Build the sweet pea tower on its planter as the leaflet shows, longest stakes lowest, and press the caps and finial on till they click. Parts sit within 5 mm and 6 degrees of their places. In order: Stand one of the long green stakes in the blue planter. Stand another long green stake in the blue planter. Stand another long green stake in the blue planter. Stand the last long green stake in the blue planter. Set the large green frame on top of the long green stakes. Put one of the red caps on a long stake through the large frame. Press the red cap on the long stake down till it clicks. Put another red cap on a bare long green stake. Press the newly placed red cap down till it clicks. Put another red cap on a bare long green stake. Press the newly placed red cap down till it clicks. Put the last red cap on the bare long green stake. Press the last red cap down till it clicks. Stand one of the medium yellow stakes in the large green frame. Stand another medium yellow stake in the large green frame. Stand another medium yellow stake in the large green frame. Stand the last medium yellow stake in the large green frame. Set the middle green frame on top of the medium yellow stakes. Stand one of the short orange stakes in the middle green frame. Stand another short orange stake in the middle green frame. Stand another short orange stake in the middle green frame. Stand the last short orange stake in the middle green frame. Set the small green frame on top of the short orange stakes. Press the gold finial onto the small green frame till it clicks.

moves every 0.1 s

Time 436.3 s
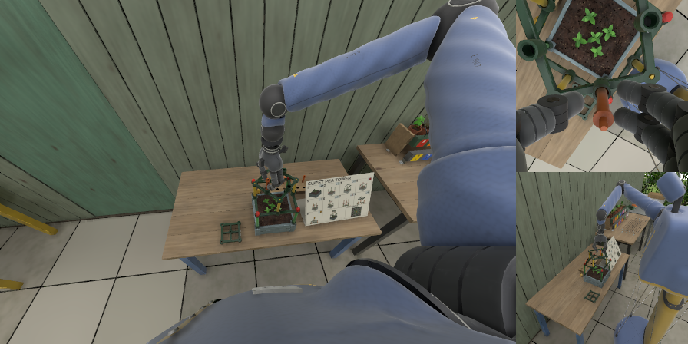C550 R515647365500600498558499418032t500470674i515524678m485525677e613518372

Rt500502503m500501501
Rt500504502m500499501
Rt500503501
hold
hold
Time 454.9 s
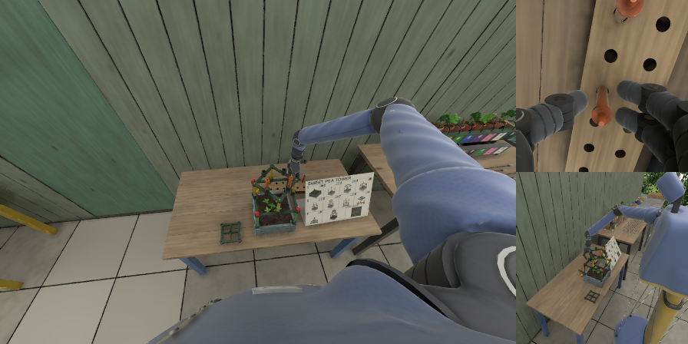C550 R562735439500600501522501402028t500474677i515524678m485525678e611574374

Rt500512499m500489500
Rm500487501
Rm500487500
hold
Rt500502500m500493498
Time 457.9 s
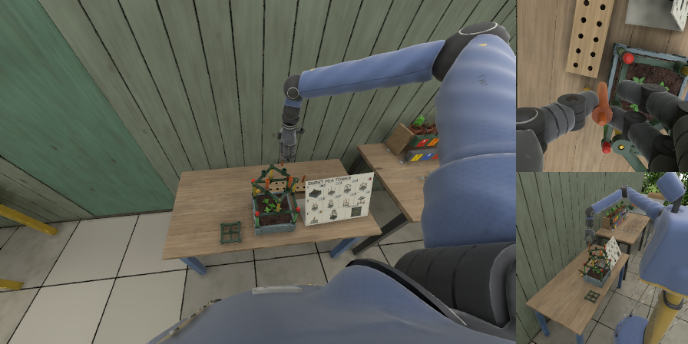C550 R537655414500600502523502403010t500485677i515524678m485512679e626529367

R478456478
R475459476e490479501
R471467471e482468502
R467475467e478470504
R467484467
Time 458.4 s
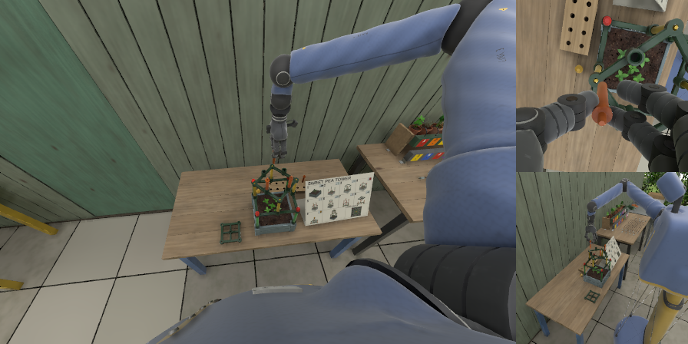C550 R522637400501600502523502403010t500485677i515524678m485512679e620514368

R469491469
R475496475
R483499483
R489504489
R494507494
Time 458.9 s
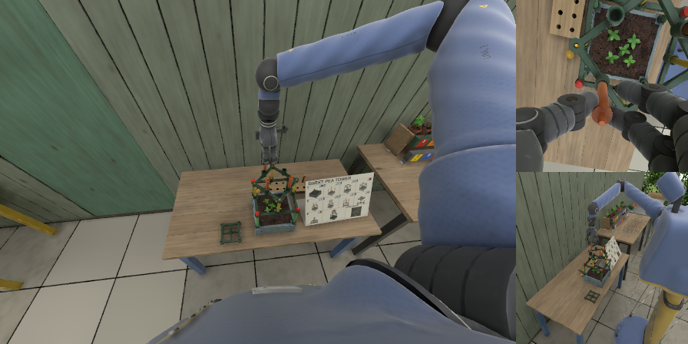C550 R513637390501600501523501403010t500485677i515524678m485512679e612513372

R498505496
R499501498
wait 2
R499499499
R498500500
R498502500500501501500
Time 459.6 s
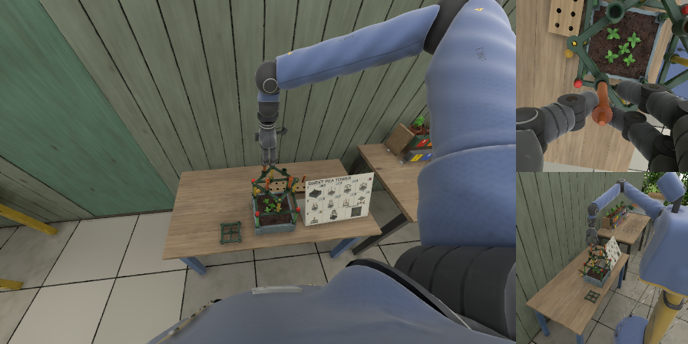C550 R512639390501600501523501403010t500485677i515524678m485512679e611515372

R498503500
R499503499500500500500
R499503498
R499504498e501501500
R499504498
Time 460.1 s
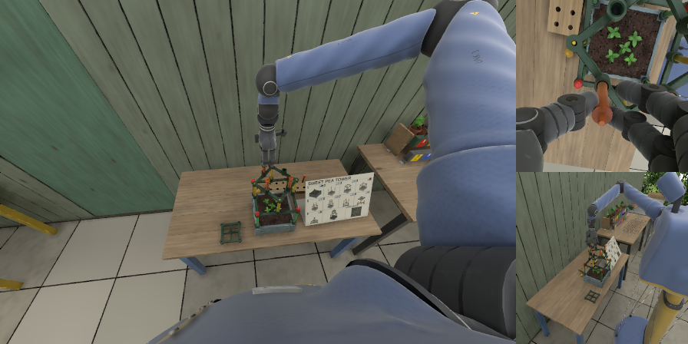C550 R512642390500600501522501403010t500485677i515524678m485512679e611516373

R499503498
R499504499
R499504499
R499504498
R499504498
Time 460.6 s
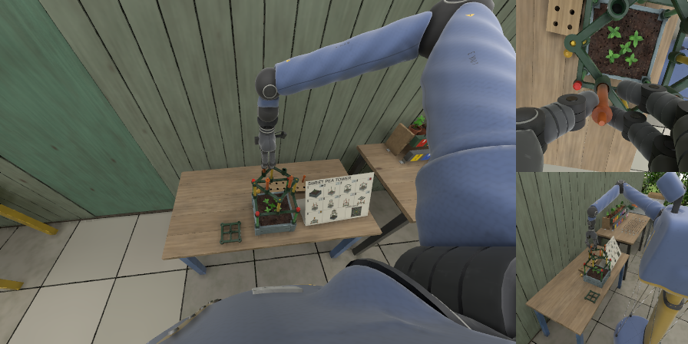C550 R512644390500600501522501403010t500485677i515524678m485512679e610517373

R499504498
R499503499
R500501499
hold
R499499498
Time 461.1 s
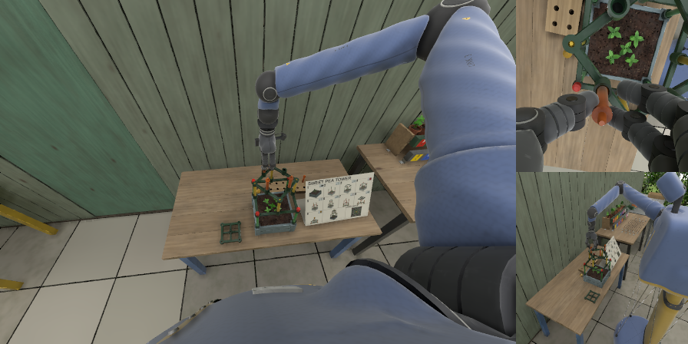C550 R512646390500600501522501403010t500485677i515524678m485512679e610518373

hold
hold
hold
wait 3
Rt500483499m500513500
Rt500487496m500511498
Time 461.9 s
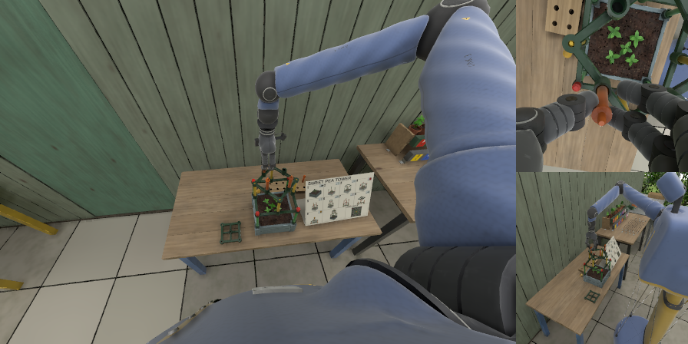C550 R512646390500600501522501403013t500483677i515524678m485513678e610518374

Rt500489495m500511498
R499499498t500492499m500509500
Rt500498502m500504501
Rt500501503m500501501
Rt500504502
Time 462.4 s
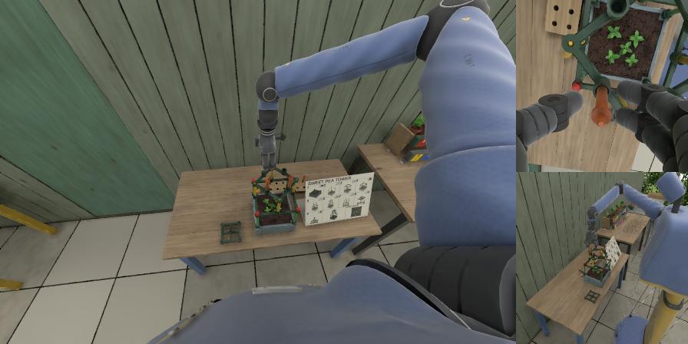C550 R512646390500600501522501403032t500471676i515524678m485525678e610518374

hold
hold
Rt500501500
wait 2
R499492499
R500484499
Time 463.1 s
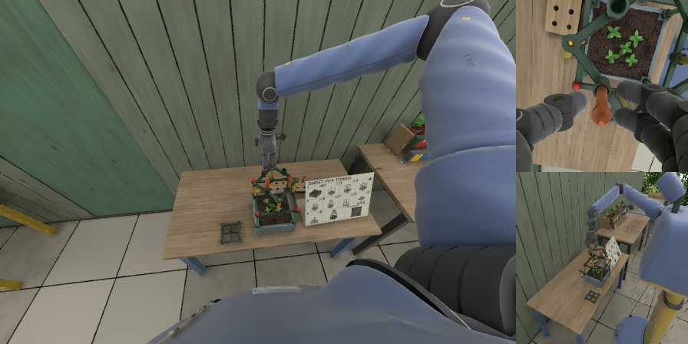C550 R512645390500600501522501403028t500474677i515524678m485524678e610518373

R502477500
R504473501
R509476505
R514483510e515491491
R518495512
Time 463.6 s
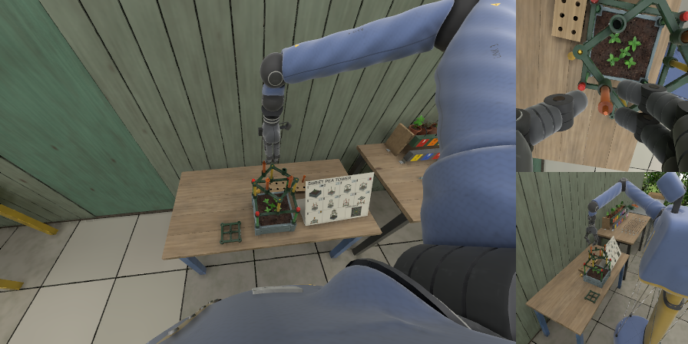C550 R517634393500600501522501403028t500474677i515524678m485524678e616512369

R520505513
R520513513
R519516513
R522522514
R525528516e514517497
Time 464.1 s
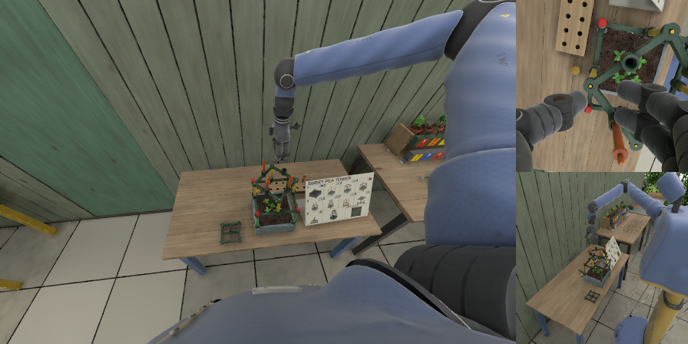C550 R528642401500600500522500403028t500474677i515524678m485524678e623518367

R529533519e513519497
R531535521e515522496
R532538520e513524497
R531538520e512522497
R530538519
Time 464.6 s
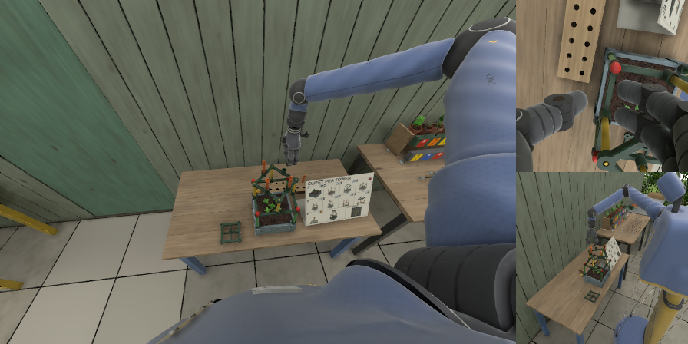C550 R545663413500600500522500403028t500474677i515524678m485524678e630528365

R530538519
R530539519
R529539519
R529538519e500520502
R529539520e497522503
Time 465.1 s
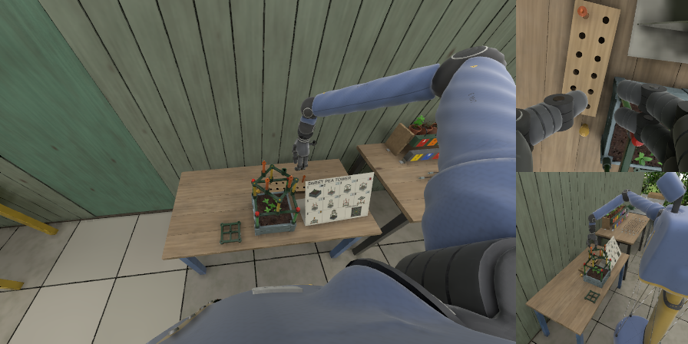C550 R563686424500600500522500403028t500474677i515524678m485524678e632541365

R528539520501500500500e497525503
R528539518
R529538519
R529539519e497536501
R527537518e495537502
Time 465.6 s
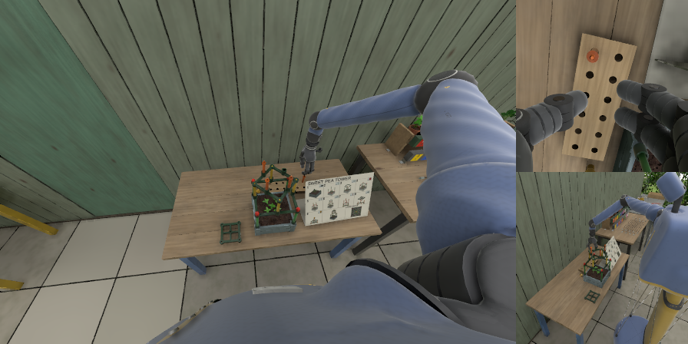C550 R579708436500600500522500403028t500474677i515524678m485524678e631555366

R523534514
R513525508
R505516503
R500507500
hold
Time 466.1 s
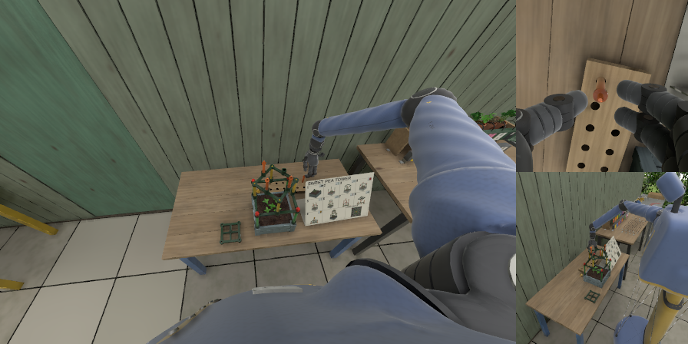C550 R586722440500600500522500403028t500474677i515524678m485524678e628564367

hold
hold
hold
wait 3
R499497499
hold
